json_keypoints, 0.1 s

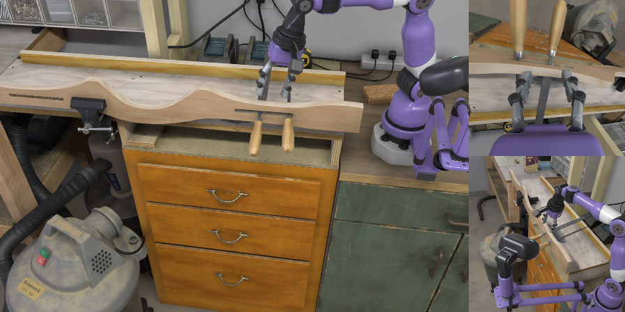R 333 145 145, 24 8 -97, 92 31 25, 46. Camera 252 1018 734, 14 -73 -67, -99 -17 -3
{"arm": {"points": [303.8, 135.7, 261.1, 302.4, 134.9, 136.6, 362.8, 155.1, 153.3]}}

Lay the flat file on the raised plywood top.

{"arm": {"points": [307.8, 143.5, 248.2, 308.4, 148.1, 123.9, 370.9, 158.4, 142.0]}}
